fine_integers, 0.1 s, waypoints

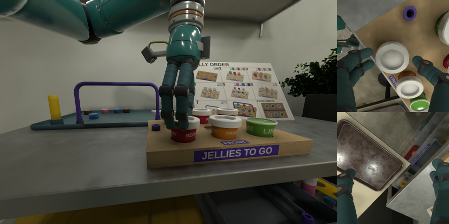R 418 -207 241, 0 0 -100, 0 100 0, 126, tips 0 -75 146, 12 74 147, -12 74 147. L 350 198 76, -1 0 -100, 93 37 -1, 67, tips 0 42 145, 12 -41 146, -12 -41 147. Base. Head 43 9. Camera 164 63 121, 72 67 -16, 68 -73 0
41826,-20736,24106,46,31405,40,12610,0,-7488,14559,1152,7362,14674,-1151,7363,14674,35035,19771,7637,-17631,-25935,99,6652,0,4247,14523,1152,-4139,14635,-1152,-4091,14667,0,0,0,7506,1638

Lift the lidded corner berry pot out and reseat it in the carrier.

41827,-20734,24094,45,31407,39,12610,0,-7487,14559,1152,7360,14675,-1151,7360,14675,35050,19790,7739,-17613,-25888,261,5412,0,3548,14527,1151,-3455,14638,-1152,-3408,14669,20,10,0,7424,1638
